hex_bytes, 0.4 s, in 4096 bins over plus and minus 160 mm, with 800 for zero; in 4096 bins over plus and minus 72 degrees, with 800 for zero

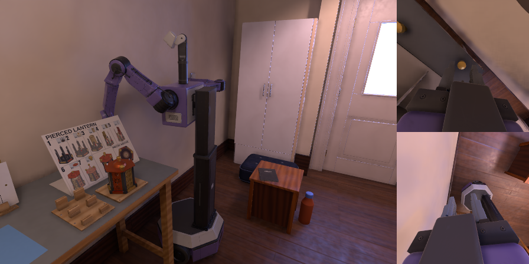R -134 434 1996, 0 100 0, 100 0 -8, 36. L -595 557 1299, -18 98 -1, -8 0 100, 36. Base. Camera 607, 0 33 94, 100 -1 0

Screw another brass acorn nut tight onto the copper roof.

8008008008008008009EF80C7F28058008008009D8800800800
